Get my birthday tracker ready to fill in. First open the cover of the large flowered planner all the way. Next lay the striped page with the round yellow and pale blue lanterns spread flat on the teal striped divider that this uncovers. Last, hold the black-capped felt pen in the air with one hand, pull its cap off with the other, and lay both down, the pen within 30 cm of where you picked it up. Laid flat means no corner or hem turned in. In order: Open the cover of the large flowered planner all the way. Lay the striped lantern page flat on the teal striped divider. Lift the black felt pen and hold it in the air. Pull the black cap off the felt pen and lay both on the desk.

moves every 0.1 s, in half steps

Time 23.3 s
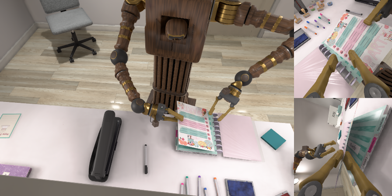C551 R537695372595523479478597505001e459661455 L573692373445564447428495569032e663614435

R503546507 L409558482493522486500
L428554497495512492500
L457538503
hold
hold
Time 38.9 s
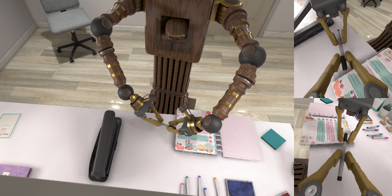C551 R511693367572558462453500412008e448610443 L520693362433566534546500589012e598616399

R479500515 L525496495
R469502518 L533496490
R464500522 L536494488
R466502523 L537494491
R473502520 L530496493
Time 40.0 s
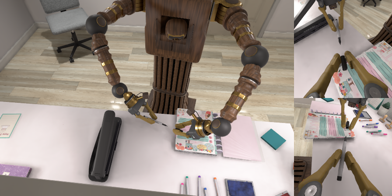C551 R504694370572558462453500412008e442609446 L527692359433566534546500589012e601617399

R493524500500516500500 L474526536501502503500e463550505
R489542495500528500500 L455546554504502505500
R487554494502532501500 L446560565505502508500
R486562496502532501500 L451564561
R487566499502526501500 L463564550501500506500
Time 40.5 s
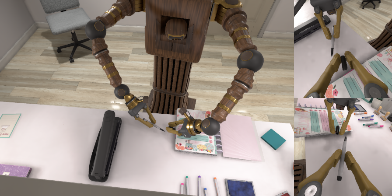C551 R502700369566559453442500419008e439617447 L521700366432564536547500588012e598623399

R492560502 L478556534501500503500
R497550505 L491548521
R501532506499504502500 L498530511
hold
hold
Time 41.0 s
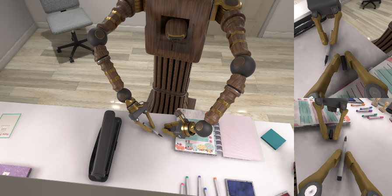C551 R501710368561559448435500424008e438626449 L516710370431562537547500588012e595630401

hold
hold
R500500507501500498524 L505498508500500500520
hold
L505500508
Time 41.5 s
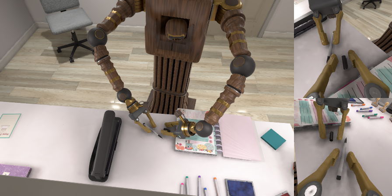C551 R501710368561559448435500424030e438626449 L516710370431562537547500588031e595630401

hold
hold
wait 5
R501492506 L505488508
R498470506 L506468506
R493442510 L512438503
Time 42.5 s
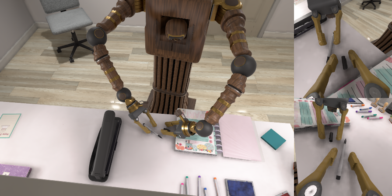C551 R500708368561559448435500424033e438625449 L516708370431562537547500588032e595629400

R485416519 L519412496
R482408524 L525404495
R482416524 L526412493
R487438520 L519432496
R493464515
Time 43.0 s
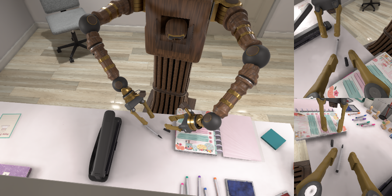C551 R497692371561559447435500424033e432611452 L520692368431562537547500588032e602617399

L508480503
R500494507500500500500 L504492505
hold
hold
hold
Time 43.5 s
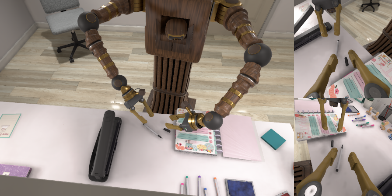C551 R497691371561559448435500424033e431609453 L521691368431562537547500588032e603615399

hold
hold
hold
hold
hold
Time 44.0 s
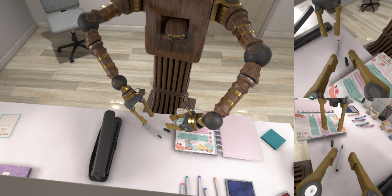C551 R497691371561559448435500424033e431609453 L521691368431562537547500588032e603615399

done
